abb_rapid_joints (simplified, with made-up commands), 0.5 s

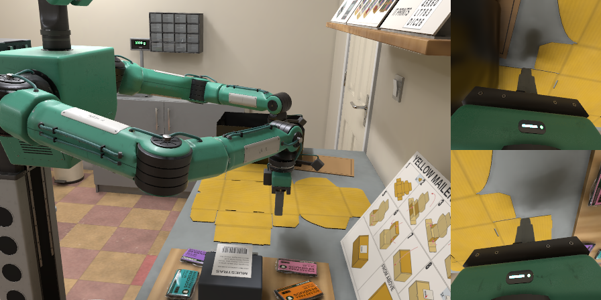R joints 80 18 -86 75 80 -88 53, 678 -56 68, 0 1 -100, 5 -100 -1, 0. L joints 69 51 -71 84 74 -93 34, 651 385 60, -1 6 -100, 5 -100 -6, 0. Torso joints 661. Base. Camera 672 -1046 565, -13 94 -32, 99 15 2
T_ROB_R: MoveAbsJ [79.6,18.2,-85.7,74.7,80.2,-87.6,53.2], v10, fine, tool0;
T_ROB_R: g_MoveTo 0.0;
T_ROB_L: MoveAbsJ [68.6,50.7,-70.7,84.2,73.9,-93.2,33.8], v10, fine, tool0;
T_ROB_L: g_MoveTo 0.0;
Set_torso [661.4];
Set_base [0.0,0.0,0.0];

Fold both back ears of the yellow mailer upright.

T_ROB_R: MoveAbsJ [75.3,12.3,-86.7,63.9,77.3,-83.3,47.8], v150, fine, tool0;
T_ROB_R: g_MoveTo 0.1;
T_ROB_L: MoveAbsJ [65.0,46.9,-70.4,76.8,73.2,-87.2,31.0], v150, fine, tool0;
Set_base [0.1,0.0,0.0];
